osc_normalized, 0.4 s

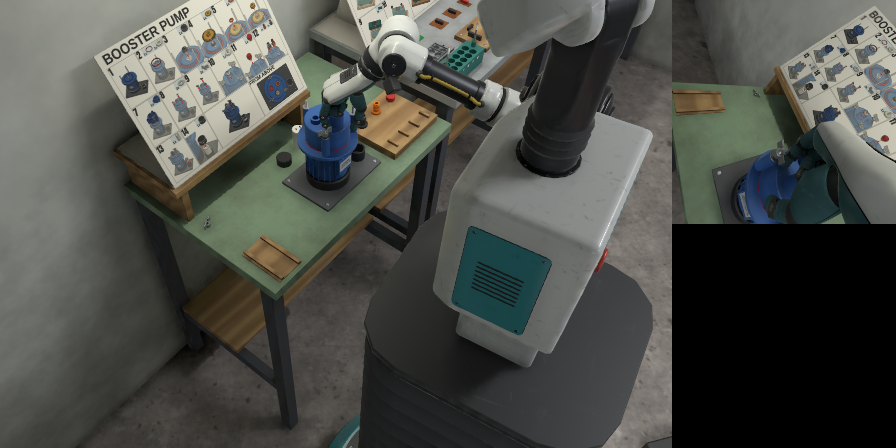R 443 -329 983, 0 0 -100, 84 55 0, 21, tips 15 23 124, 14 75 126, 7 44 74, -10 40 66, -22 39 59. Base. Camera -74 542 1898, 33 -54 -77, -86 -52 0

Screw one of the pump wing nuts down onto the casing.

[-0.013, 0.153, 0.002, 0.000, 0.000, 0.000, 0.65, 0.000, 0.000, 0.000, 0.006, -0.019, -0.004, 0.000, 0.000, 0.000, 0.000, 0.000, 0.000, 0.000, 0.000, 0.000, 0.000, 0.000, 0.000]
